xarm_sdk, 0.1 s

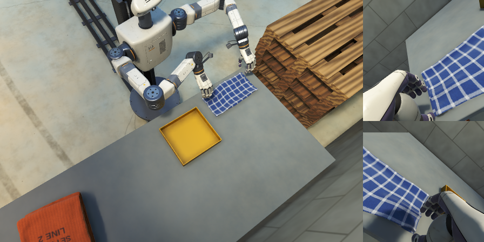R 480 69 873, 7 -1 -100, 99 -14 7, 46, tips 15 17 125, 21 77 126, 4 77 125, -13 77 122, -27 79 109. L 524 365 872, 7 -2 -100, -99 14 -7, 45, tips 15 -17 124, 21 -76 126, 4 -77 125, -12 -77 122, -27 -79 109. Base. Camera 881 -526 2006, -28 29 -91, 68 73 2
right.set_servo_cartesian([480.0, 68.8, 872.5, 175.8, 0.0, 81.8])
right.set_gripper_position(404)
right.move_thumb(15.1, 16.7, 124.8)
right.move_index(21.2, 77.3, 125.7)
right.move_middle(3.6, 77.4, 125.5)
right.move_ring(-12.9, 76.9, 121.9)
right.move_little(-27.1, 79.3, 108.8)
left.set_servo_cartesian([524.3, 365.1, 872.1, -175.7, -0.3, -97.8])
left.set_gripper_position(397)
left.move_thumb(15.2, -17.0, 124.4)
left.move_index(21.0, -76.4, 125.7)
left.move_middle(3.9, -77.1, 125.4)
left.move_ring(-12.4, -77.0, 121.6)
left.move_little(-27.2, -79.4, 109.5)
base.move(0.0, 0.0, 0.0)

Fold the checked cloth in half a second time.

right.set_servo_cartesian([479.1, 67.6, 883.5, 176.5, 0.0, 81.8])
right.move_thumb(15.0, 16.8, 124.8)
right.move_index(21.3, 77.4, 125.6)
right.move_middle(3.6, 77.4, 125.4)
right.move_ring(-12.3, 76.6, 121.8)
left.set_servo_cartesian([523.6, 367.0, 883.1, -176.5, -0.3, -97.9])
left.move_thumb(15.1, -17.1, 124.4)
left.move_index(21.0, -76.6, 125.7)
left.move_middle(3.9, -77.3, 125.4)
left.move_little(-27.0, -79.5, 109.4)
